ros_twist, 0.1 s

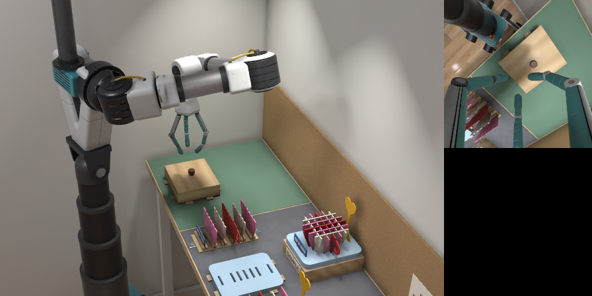R 337 -51 194, 0 0 -100, 100 5 1, 45, tips 0 -29 199, 25 14 200, -25 15 199. Base. Camera -689 -1647 1375, 50 69 -53, 81 -59 0

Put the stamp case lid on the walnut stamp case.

twist: {linear: {x: 0.000, y: 0.000, z: 0.000}, angular: {x: 0.00, y: 0.00, z: 0.00}}
gripper: {position: 0.044}
thumb: {thumb_x: 0.000, thumb_y: 0.000, thumb_z: 0.000}
index: {index_x: 0.000, index_y: 0.000, index_z: 0.000}
middle: {middle_x: 0.000, middle_y: 0.000, middle_z: 0.000}
cmd_vel: {linear: {x: 0.000, y: 0.000}, angular: {z: 0.00}}
